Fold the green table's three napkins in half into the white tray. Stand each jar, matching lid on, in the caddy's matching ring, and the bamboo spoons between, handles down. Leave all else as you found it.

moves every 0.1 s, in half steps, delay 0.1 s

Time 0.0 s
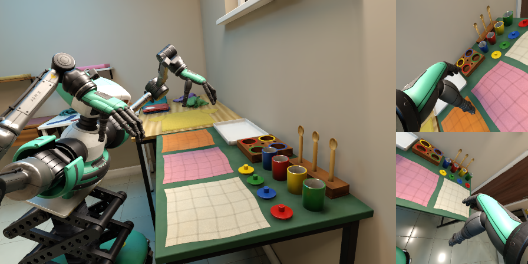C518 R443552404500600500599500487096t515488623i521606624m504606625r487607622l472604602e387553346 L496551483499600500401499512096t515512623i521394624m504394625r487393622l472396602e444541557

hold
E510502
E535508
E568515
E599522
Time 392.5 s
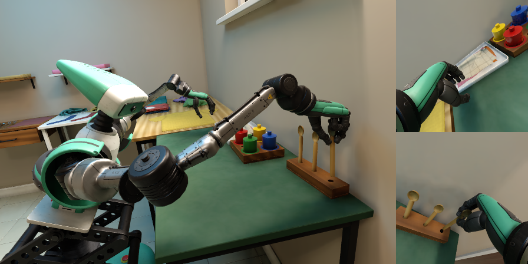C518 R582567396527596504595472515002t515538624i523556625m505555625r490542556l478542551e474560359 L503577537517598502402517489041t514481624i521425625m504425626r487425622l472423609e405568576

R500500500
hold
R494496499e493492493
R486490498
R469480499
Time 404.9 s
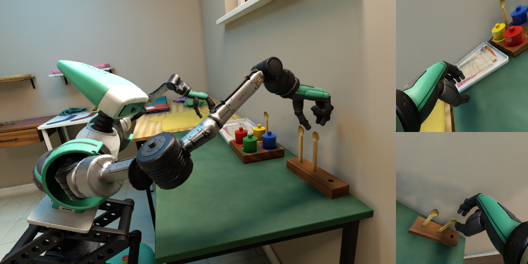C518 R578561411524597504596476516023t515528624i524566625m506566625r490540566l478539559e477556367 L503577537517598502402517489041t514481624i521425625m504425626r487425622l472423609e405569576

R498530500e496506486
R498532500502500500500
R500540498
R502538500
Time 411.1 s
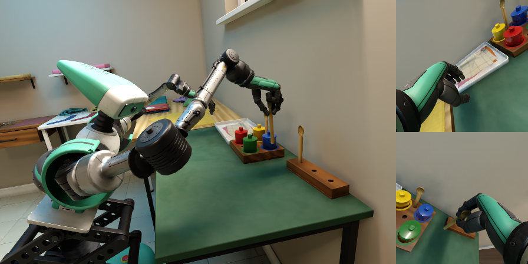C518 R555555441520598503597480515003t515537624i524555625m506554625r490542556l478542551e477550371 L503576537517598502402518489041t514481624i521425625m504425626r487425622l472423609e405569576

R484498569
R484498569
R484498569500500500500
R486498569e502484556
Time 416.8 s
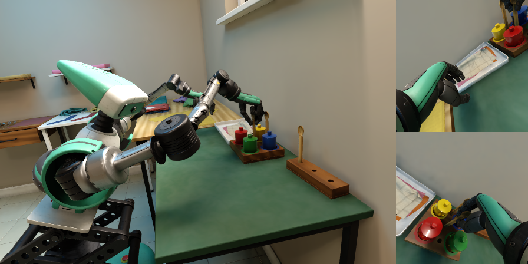C518 R549573473514599503598485515002t516537624i524555625m506554625r490543556l478542551e482553394 L503577537517598502402517489041t514481624i521425625m504425626r487425622l472423609e405569576

R500510498
R498510500
R498508500
R500498500
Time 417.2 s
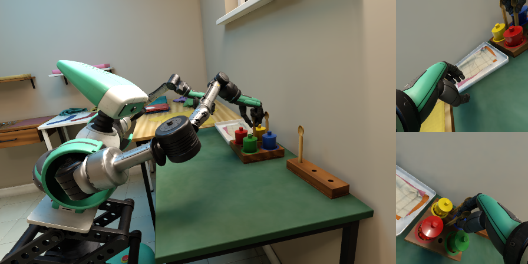C518 R549575473515599503598485515002t516537624i524555625m506554625r490543556l478542551e483554393 L503576537517598502402517489041t514481624i521425625m504425626r487425622l472423609e405569576

hold
hold
hold
hold
hold
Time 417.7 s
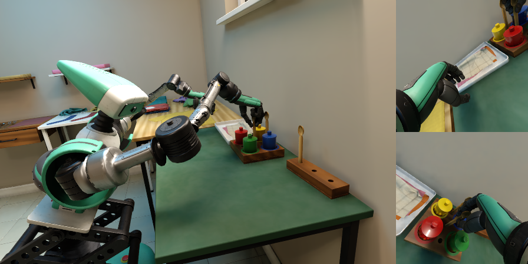C518 R549575473515599503598485515002t516537624i524555625m506554625r490543556l478542551e483554393 L503577537517598502402517489041t514481624i521425625m504425626r487425622l472423609e405569576

R498500500t501508497i498494498
R496500501t500503499i499498499m500499499
Rt500499500i500501500m500501500
Rt500499500m500502500
Rt500498500i500502500m500502500
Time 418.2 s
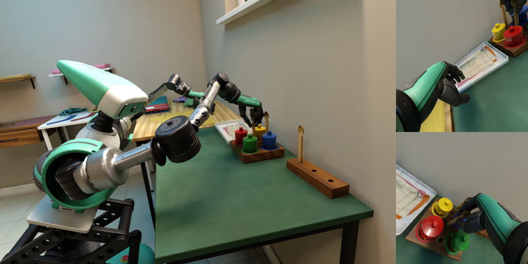C518 R549575473515599503598485515004t516536624i524556625m506555625r490543556l478542551e483554393 L503577537517598502402517489041t514481624i521425625m504425626r487425622l472423609e405569576

Rt500498500i500502500m500503500
Rt500495500i500506500m500506500r500500501l500500501
Rt500492500i500509500m500510500r500498503l500498504
Rt500494500m500508500r500499503l500499503
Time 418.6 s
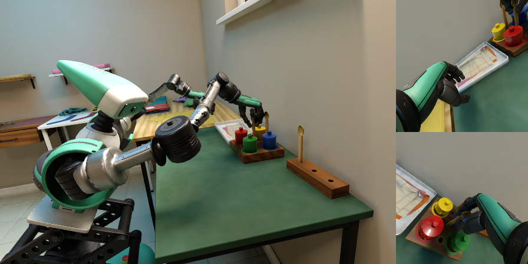C518 R549575473515599503598485515010t516533624i524559625m506558625r490543556l478542551e483554393 L503577537517598502402517489041t514481624i521425625m504425626r487425622l472423609e405569576

Rr500498506l500499504
Rr500499504
Rl501498504
Rr500500502l501498503
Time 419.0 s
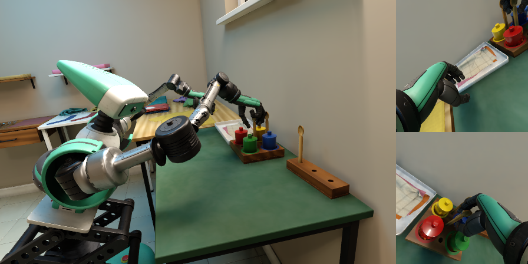C518 R549575473515599503598485515024t515527624i524567625m506566625r490541562l478541555e483554393 L503577537517598502402517489041t514481624i521425625m504425626r487425622l472423609e405569576

Rr500500502l501499503
Rr500500502
Rr500500502
hold
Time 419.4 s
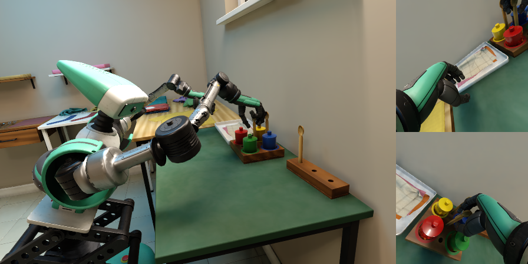C518 R549575473515599503598485515024t515527624i524567625m506566625r490541564l479539559e483554393 L503577537517598502402517489041t514481624i521425625m504425626r487425622l472423609e405569576

hold
hold
hold
hold
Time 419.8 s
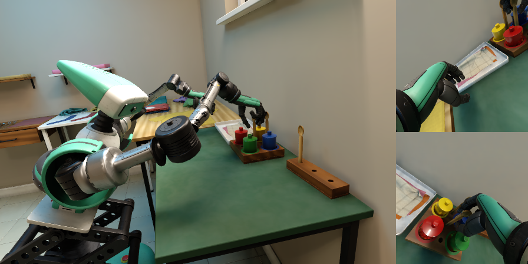C518 R549575473515599503598485515024t515527624i524567625m506566625r490541566l479539559e483554393 L503577537517598502402517489041t514481624i521425625m504425626r487425622l472423609e405569576

hold
hold
hold
hold
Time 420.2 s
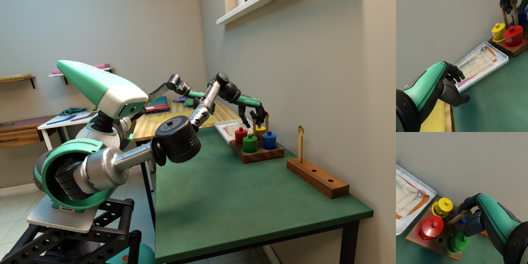C518 R549575473515599503598485515024t515527624i524567625m506566625r490541566l479539559e483554393 L503577537517598502402517489041t514481624i521425625m504425626r487425622l472423609e405569576

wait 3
R500496500
R500492500
R498486500
R498484500
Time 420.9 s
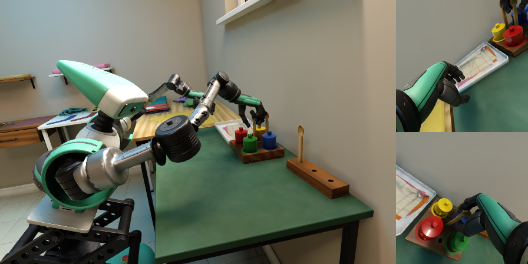C518 R549574473514599503598485515024t515527624i524567625m506566625r490541566l479539559e482553393 L503577537517598502402517489041t514481624i521425625m504425626r487425622l472423609e405569576

R498480500
R500476500
R500472498
R500470500
